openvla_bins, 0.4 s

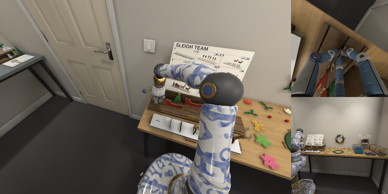R 80 29 749, 0 67 74, 33 -70 63, 9, tips 0 -12 147, 11 7 147, -11 6 147. Base. Head 16 48. Camera 604, 0 -67 -74

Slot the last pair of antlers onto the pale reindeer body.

128 128 128 128 128 128 0 128 130 127 124 126 128 131 127 128 128 128 128 128 128
